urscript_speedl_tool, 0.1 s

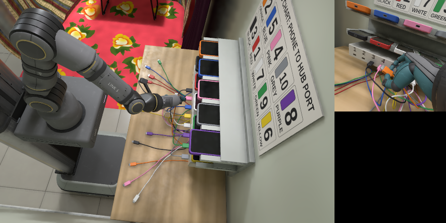R 67 718 427, 28 83 48, 96 -24 -14, 5, tips 15 26 91, 15 50 91, 6 37 53. Base. Camera 832, 4 89 46, 100 -4 0

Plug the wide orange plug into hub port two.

speedl(in_tool([0.042, 0.016, 0.035, -0.29, -0.11, 0.53]), a=5)
rq_move(255)
set_thumb([0.000, 0.000, 0.000])
set_index([0.000, 0.000, 0.000])
set_middle([0.000, 0.000, 0.000])
set_base([0.000, 0.000, 0.00])
